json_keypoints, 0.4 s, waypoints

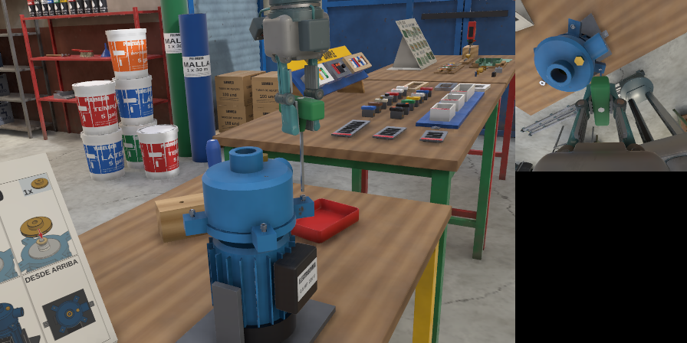R 767 112 312, -3 0 -100, -47 -88 1, 20. Base. Camera 490 680 451, 50 -81 -31, -86 -51 -5
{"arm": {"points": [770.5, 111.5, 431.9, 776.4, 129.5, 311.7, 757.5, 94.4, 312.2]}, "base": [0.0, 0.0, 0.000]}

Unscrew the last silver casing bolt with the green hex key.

{"arm": {"points": [766.6, 108.6, 432.7, 780.8, 111.9, 312.5, 749.8, 112.0, 312.9]}, "base": [0.0, 0.1, 0.000]}
